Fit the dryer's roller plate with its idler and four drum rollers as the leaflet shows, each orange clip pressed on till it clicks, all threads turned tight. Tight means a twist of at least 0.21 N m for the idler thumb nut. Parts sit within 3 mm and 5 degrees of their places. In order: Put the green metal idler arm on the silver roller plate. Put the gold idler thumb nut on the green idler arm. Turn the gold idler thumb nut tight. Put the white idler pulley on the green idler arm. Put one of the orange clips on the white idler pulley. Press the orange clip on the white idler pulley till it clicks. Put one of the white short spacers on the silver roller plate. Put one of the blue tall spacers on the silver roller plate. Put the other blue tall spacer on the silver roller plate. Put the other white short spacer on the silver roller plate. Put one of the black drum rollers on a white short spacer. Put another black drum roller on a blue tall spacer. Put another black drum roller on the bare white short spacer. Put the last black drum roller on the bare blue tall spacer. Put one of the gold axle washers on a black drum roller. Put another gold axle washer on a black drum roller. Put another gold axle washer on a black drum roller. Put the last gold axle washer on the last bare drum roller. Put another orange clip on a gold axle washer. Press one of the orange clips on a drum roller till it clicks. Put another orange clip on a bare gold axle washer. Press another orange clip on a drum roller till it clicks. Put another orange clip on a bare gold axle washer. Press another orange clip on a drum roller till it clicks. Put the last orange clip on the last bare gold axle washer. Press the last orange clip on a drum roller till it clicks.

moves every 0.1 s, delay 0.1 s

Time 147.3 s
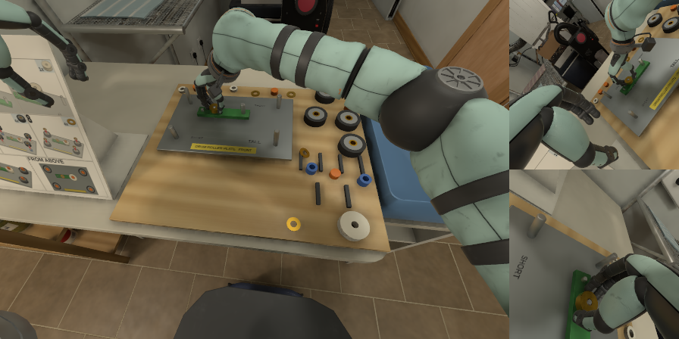C559 R470586348501600500425501566025t513519604i518556606m503556606e548542290 L435540306500600500470500405042t512488604i517434605m503433605e371519241 E507542

R502499499500551500500t503528490i499482493m501490495
R502498500500552500500t502524491i499482493m501489495
R502497500501551499500t502524491i498482493m500487495
R503497499501535499500
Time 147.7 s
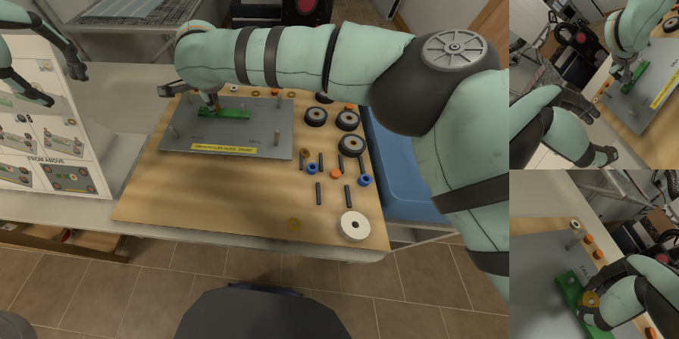C559 R470587348499600499493501600018t513524604i519553605m504556605e540532288 L435540306500600500470500405042t512488604i517434605m503433605e372519242 E507542

hold
R504497497501503499500
hold
hold
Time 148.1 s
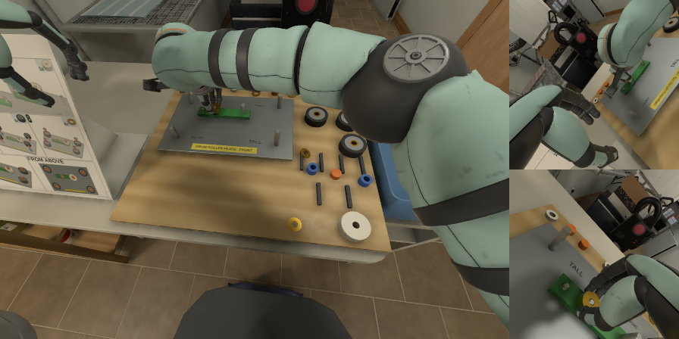C559 R470587348500600500515500599018t513524604i517554605m503556605e532532285 L435540306500600500470500405042t512488604i517434605m503433605e372519242 E507542

Rt502521492i500485494m501490496
Rt501509498i500493498m500495499
Rt500499500i500501500m499500500
R504497498i499501500m500501500
Rt500498500i499501500m500501500
Rt499498500i499501500m500502500
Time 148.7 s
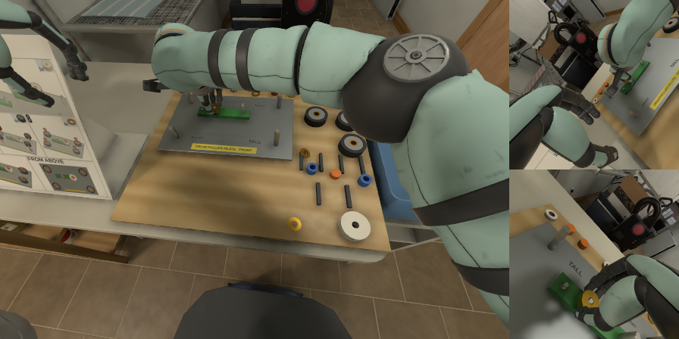C559 R471587348500600501515499599021t513523604i518556606m502557606e532531285 L435540306500600500470500405042t512488604i517434605m503433605e372519242 E507542

Rt499496500i499503500m500504500
Rt499495500i500505499m500504499
Rm501502499
Rt500498500
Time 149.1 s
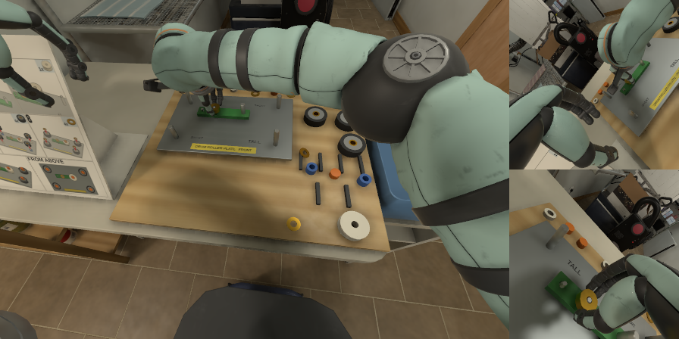C559 R471587348500600501515499599028t513519604i517560606m503561606e531532285 L435540306500600500470500405042t512488604i517434605m503433605e371519242 E507542

R501498498500498500500i501500500
R501498499500482500500
R502499499499462500500
R503499498499451500500
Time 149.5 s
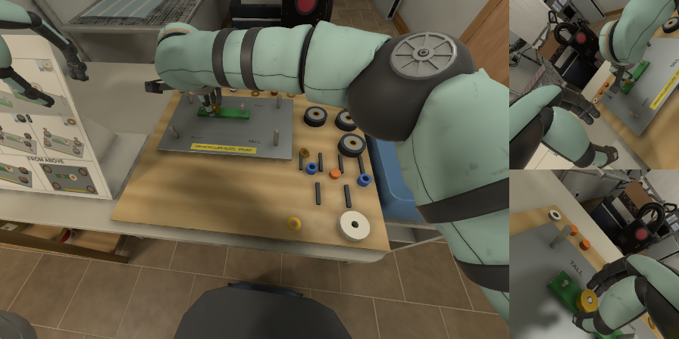C559 R471586348501600500503500600031t513517604i518562605m503561605e535532287 L435540306500600500470500405042t512488604i517434605m503433605e372519242 E507542

R503498499500448501500
R502497499500448501500
R501498499500448501500
R501498500500451501500
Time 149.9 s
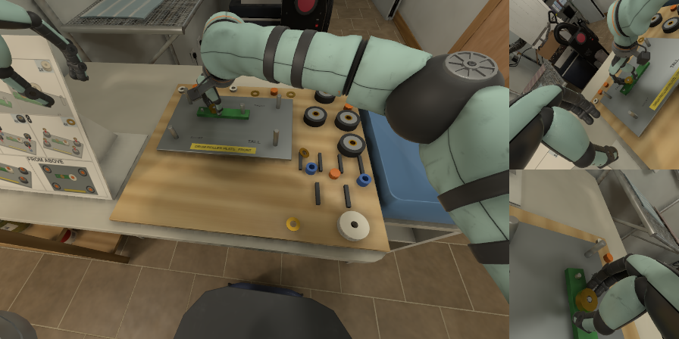C559 R471586348501600500433501574031t513517604i518561605m503561605e548540290 L435540306500600500470500405042t512488604i517434605m503433605e371519242 E507542

R501499500500455500500
R501500498500465501500
R501500497500482501500
R502498497501495500500
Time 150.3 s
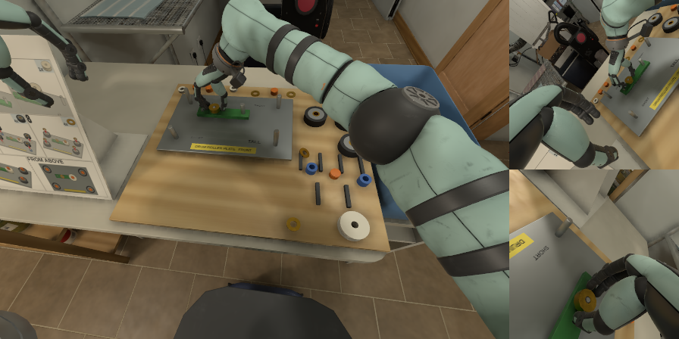C559 R471586348500600499402500518031t513517604i518561605m503561605e538547288 L435540306500600500470500405042t512488604i517434605m503433605e371519241 E507542

hold
hold
R501499498
hold
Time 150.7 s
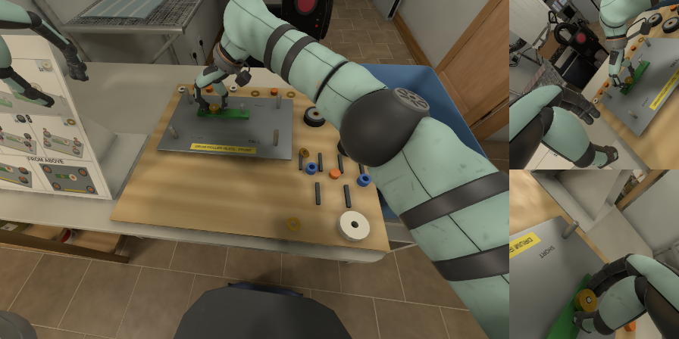C559 R471586348500600500401500513031t513517604i518561605m503561605e537547288 L435540306500600500470500405042t512488604i517434605m503433605e371519242 E507542

Re494505498
hold
Rt500504500i500496500m500495500e495507498
R502498496
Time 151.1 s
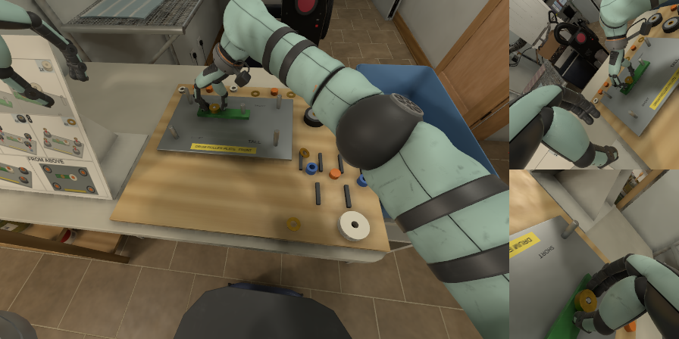C559 R471587348500600500401500513031t513517604i518561605m503561605e536548288 L435540306500600500470500405042t512488604i517434605m503433605e371519242 E507542

R501498497500510500500t500504500i500496500
R501497498500529500500t500503500i500496500m500495500
R501498497500541500500t500499500i500496500m500495500
R501499497500545501500t501500500i499500500m500499500
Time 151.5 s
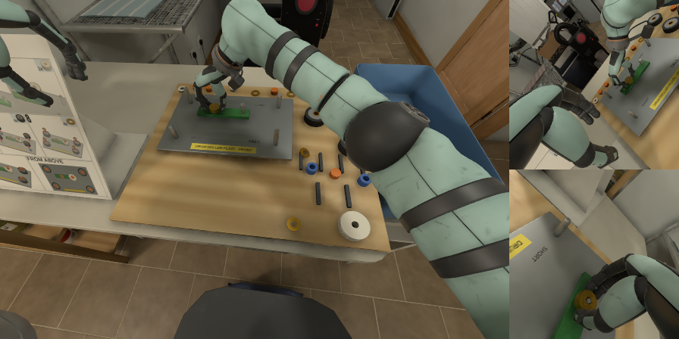C559 R471586348501600500406501534024t513520604i518557605m503556605e543552289 L435539306500600500470500405042t512488604i517434605m503433605e371519241 E507542

R501499498500545501500t501510498i499494498m500497498
R501499498500545500500t502521494i499488496m500493497
R502498499500546500500t503526490i499484494m500490496
R502498500500546500500t503523491m501489495
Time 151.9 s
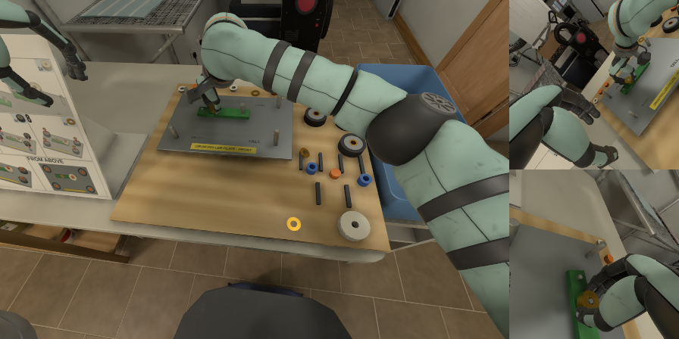C559 R470587347500600500448500586019t512524604i518555605m503557605e547549290 L435539306500600500470500405042t512488604i517434605m503433605e371519241 E507542

R503498500500546499500t504523491i499484494m501487495
R504497500500546499500t506523491
R505497499501536499500i499485495m500486495
R505497498501518499500t510524491
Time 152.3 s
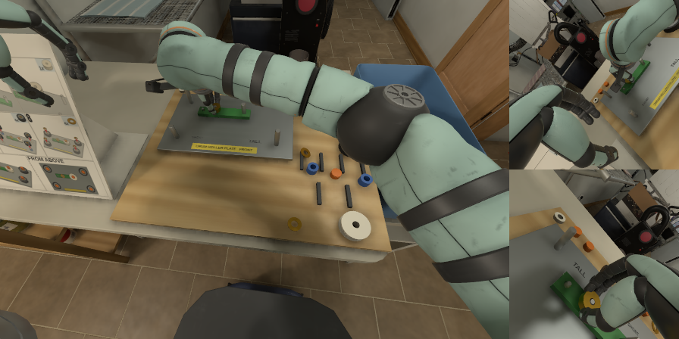C559 R470587348499600499515501599018t508525603i519553604m505558606e533545287 L435540306500600500470500405042t512488604i517434605m503433605e372519242 E507542

hold
Rt513524490i498488495m499485494
hold
Rt507513497i499494498m499492498
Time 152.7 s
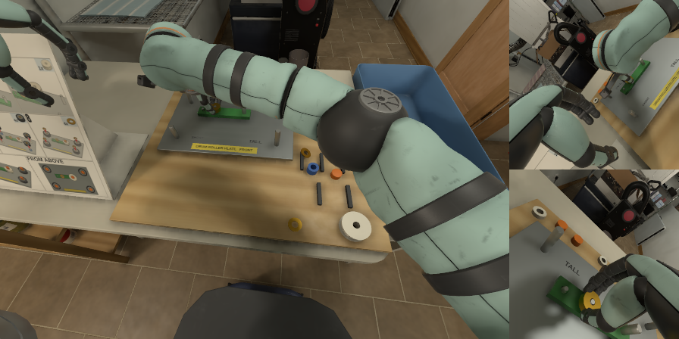C559 R470586348500600500529500596017t507525603i519552604m505558606e529544285 L435539306500600500470500405042t512488604i517434605m503433605e372519242 E507542

Rt499500500i500499500m500499500
Rt499499500i500501500m500501500
Rt500498500i500501500m500501500
R505498498t500498500i499502500m500501500
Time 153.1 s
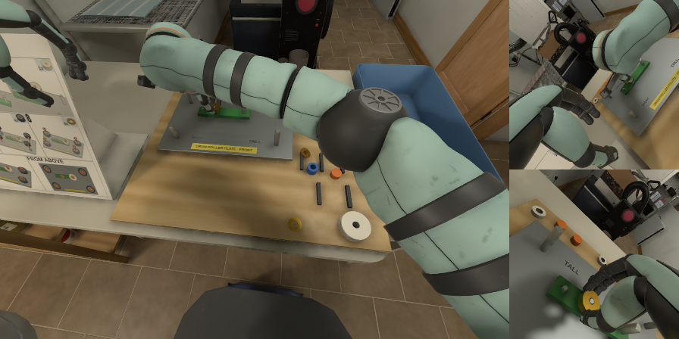C559 R470586348500600501529500596021t506523603i520554605m506560606e529544285 L435539306500600500470500405042t512488604i517434605m503433605e372519242 E507542

Rt500497500i499502500m500502500
Rt503495500i499505500m499504499
Rt504495501i498505500m499502499
Rt505497501i498505500m498499499
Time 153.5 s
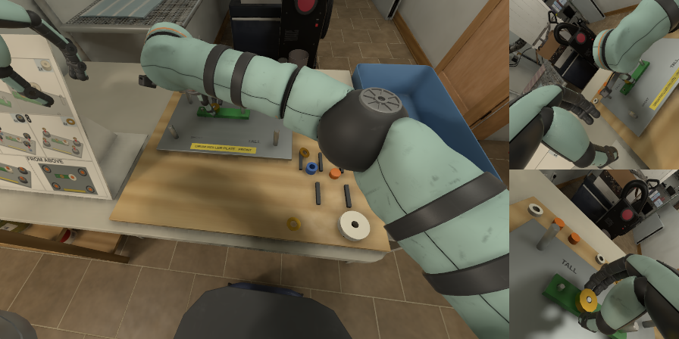C559 R471586348500600500530500595028t507520604i520559605m505563606e528544285 L435539306500600500470500405042t512488604i517434605m503433605e371519242 E507542

Rt504498501i498502501
R501498499500490500500i499500500
R502498498500471500500i500499500e530503511
R503499498500459500500
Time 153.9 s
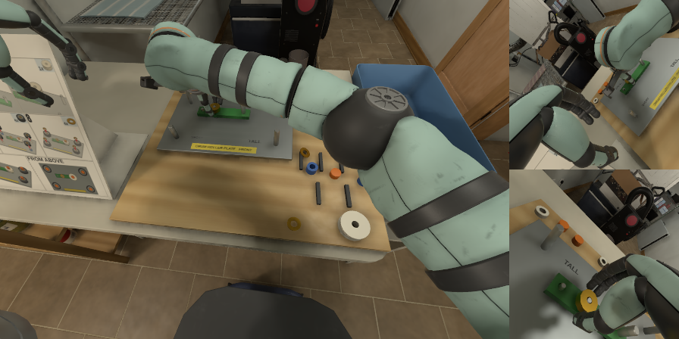C559 R471586348500600500518500598032t512517605i517562605m503562605e530544286 L435540306500600500470500405042t512488604i517434605m503433605e372519242 E507542

R503499498500455500500
R501498499499454500500
R500498499499454501500
R501498499500455501500
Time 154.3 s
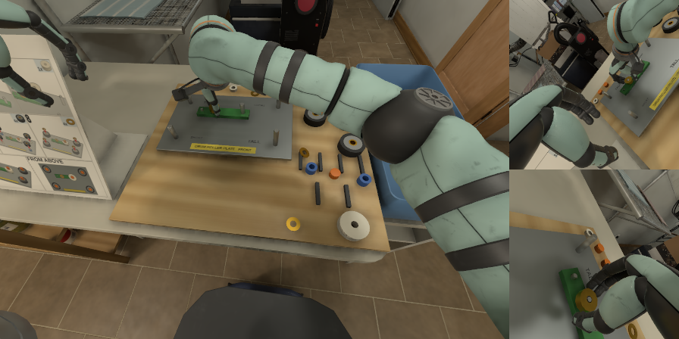C559 R471586348501600500451501587032t512517605i518561605m503562605e545548290 L435539306500600500470500405042t512488604i517434605m503433605e371519242 E507542

R502498499500455501500
R502499499499455501500
R501499500500456500500
R500498498501465500500
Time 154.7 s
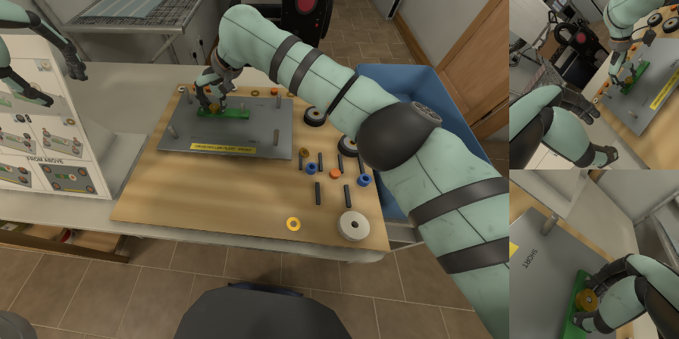C559 R471586348501600500407501537032t512517605i518561605m503562605e545553289 L435539306500600500470500405042t512488604i517434605m503433605e371519241 E507542

R500499496500482500500
R501498497500495500500
hold
hold
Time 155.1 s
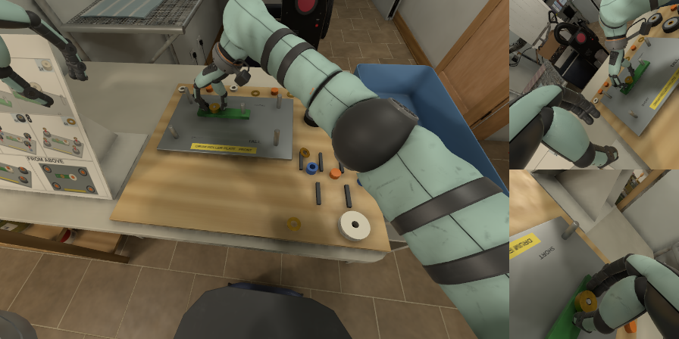C559 R471586348500600500401500513032t512517605i518561605m503562605e535549287 L435539306500600500470500405042t512488604i517434605m503433605e371519242 E507542

Rt501506500i500495500m500495500
R501499497
Ri500495500m500495500
R502498497t500500499i500495500m500495500
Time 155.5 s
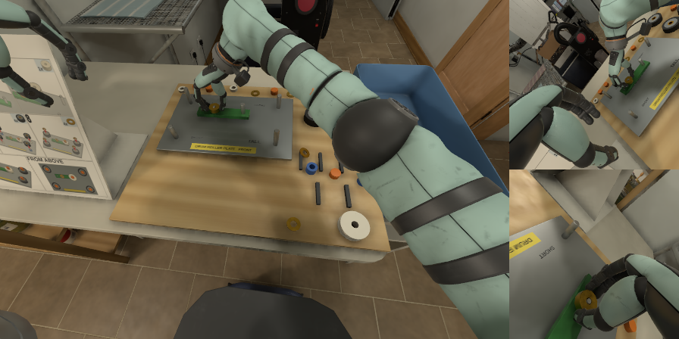C559 R471586348500600500401500513024t513521605i518557605m503557605e535549287 L435539306500600500470500405042t512488604i517434605m503433605e371519241 E507542

Ri500499500m500495500
Rt500501500m500499500
Rt501512498i500493498m500498499
R502498497t502522494i499487496m500495497
Ri499487496m500494497
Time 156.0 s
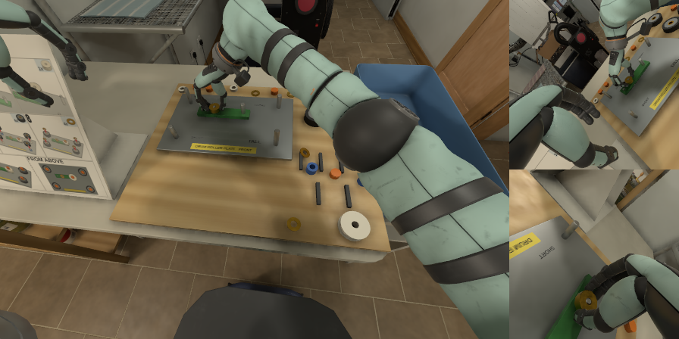C559 R471586348500600500401500513022t513521604i518556605m503555606e535549287 L435539306500600500470500405042t512488604i517434605m503433605e371519241 E507542

Ri499486495m501493497
R501497498500509500500
R501497498500527500500
R501498497501540500500t503521493i499486496
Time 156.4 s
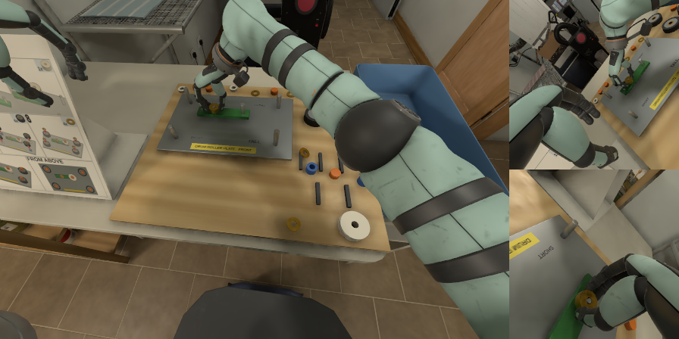C559 R471586348501600500402501519019t512523604i518555605m504554605e538551288 L435539306500600500470500405042t512488604i517434605m503433605e371519241 E507542

R501498497501545501500t506524491i499485495m500492497e523495504
R501498499500546501500t510526490i499484494m500490496
R502498500500545501500t514527490i499484494m500488496
R502498500500546501500t518526490
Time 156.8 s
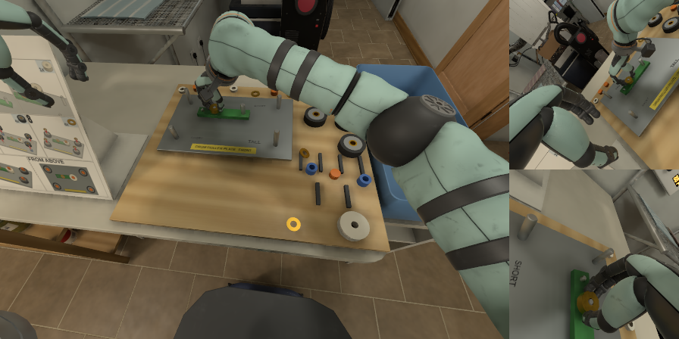C559 R470587348501600500433500574017t502525603i519552605m504556605e548550290 L435540306500600500470500405042t512488604i517434605m503433605e371519241 E507542

R503497500500547500500t521526490m499487495
R504497500500547499500t523527490m499485494
R505498501500547499500
R507498501500539499500t511524489i497488495m500480492
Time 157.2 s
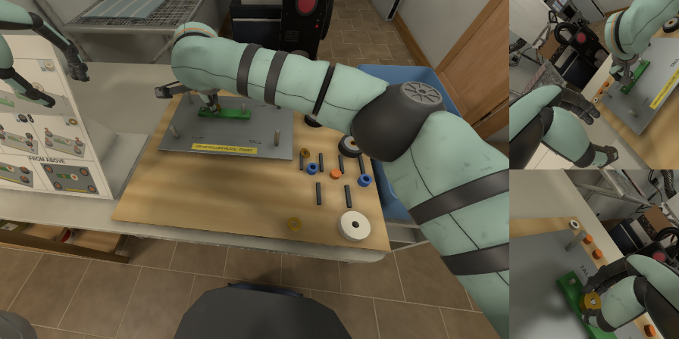C559 R470587348499600500495500600014t511527603i520549604m504559606e539545289 L435540306500600500470500405042t512488604i517434605m503433605e372519242 E507542

R509497499501520499500t496516493i498489496m500484495
Rt494512495
Ri498491496
Rt495513494i498489495m500483495
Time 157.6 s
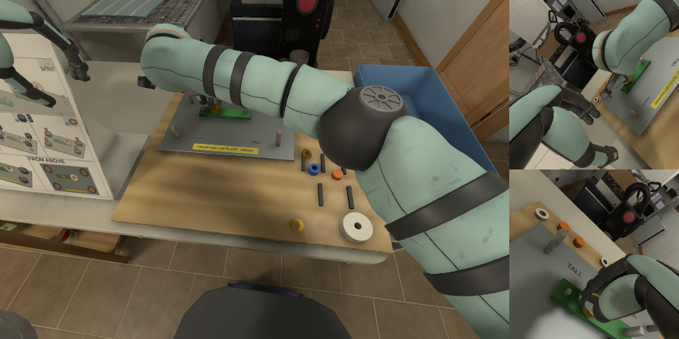C559 R470587348499600501528499596000t521539600i519545603m504558606e530543285 L436540306500600500470500405042t512488604i517434605m503433605e373519242 E507542

R509497497499502499500t496511495i498490495m500484495
R510497497t494498500i499500499m500492497
Rt492482504i498514501m500503498
Rt492475504i498519502m500506498
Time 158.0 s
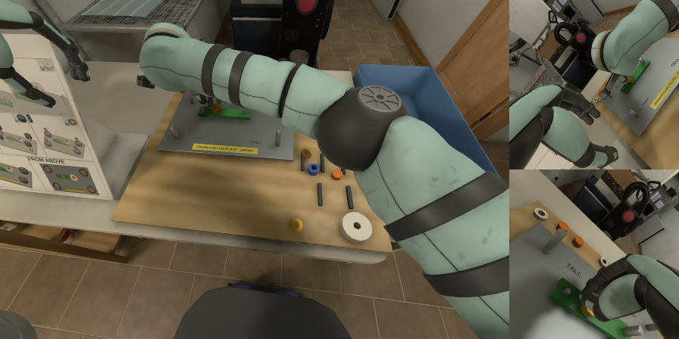C559 R470587348500600500529500596000t521539600i520545604m504558607e529543284 L436540306500600500470500405042t512488604i517434605m503433605e373519242 E507542

Rt491473505i498521502m499506498
Ri498522502m499504499
Rt498494500i498515499m499502499
Rt500499500i500502500m500500501
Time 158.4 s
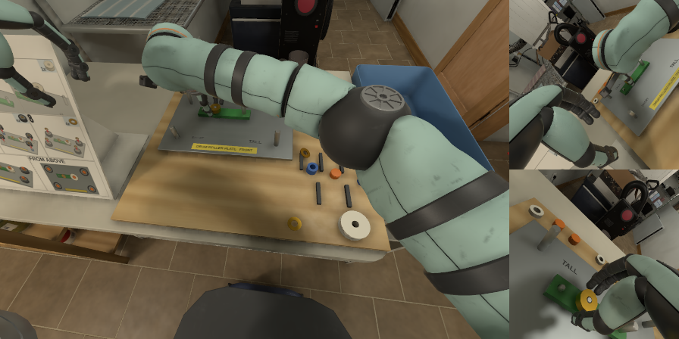C559 R471586348500600501530499595038t513514605i518565605m503565605e529544286 L435540306500600500470500405042t512488604i517434605m503433605e372519243 E507542

Rt500501500i500496500m500499500
Ri500494500
Ri500496500
R503497498
